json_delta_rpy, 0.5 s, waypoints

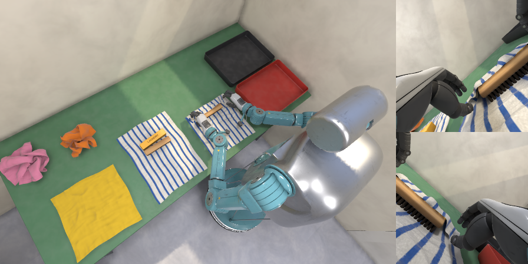R 513 -113 838, 59 1 -81, 81 1 59, 31, tips 15 24 124, 21 69 125, 4 70 125. L 515 112 837, 58 1 -81, -81 -1 -58, 30, tips 15 -24 124, 21 -69 125, 4 -69 125. Base. Camera 160 551 1939, 24 -33 -91, -61 -79 13

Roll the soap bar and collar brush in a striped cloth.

{"right": {"position": {"x": -31.5, "y": 0.9, "z": 7.8}, "rotation": {"roll": -0.1, "pitch": 3.6, "yaw": 0.0}, "grip": 0.38, "thumb": {"thumb_x": 0.0, "thumb_y": -3.0, "thumb_z": 0.0}, "index": {"index_x": 0.0, "index_y": 3.0, "index_z": 0.0}, "middle": {"middle_x": 0.0, "middle_y": 3.0, "middle_z": 0.0}}, "left": {"position": {"x": -36.8, "y": 1.5, "z": 8.2}, "rotation": {"roll": -0.2, "pitch": 3.0, "yaw": -0.1}, "grip": 0.38, "thumb": {"thumb_x": 0.0, "thumb_y": 3.0, "thumb_z": 0.0}, "index": {"index_x": 0.0, "index_y": -3.0, "index_z": 0.0}, "middle": {"middle_x": 0.0, "middle_y": -4.0, "middle_z": 0.0}}, "base": {"forward": 0.0, "left": 0.2, "turn_left": 0.0}}
